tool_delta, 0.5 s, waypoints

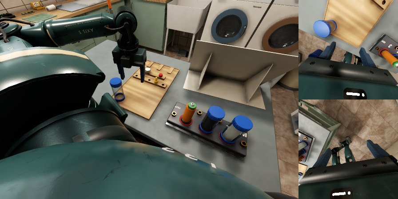R 444 223 -140, 1 100 0, 31 -1 -95, 110. L -69 334 408, 0 100 0, 97 0 -22, 75. Base. Head 50 49. Camera 518, 0 76 65, 100 0 0

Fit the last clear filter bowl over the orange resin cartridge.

R500500500500500500500 L522408524501500472499 E499500
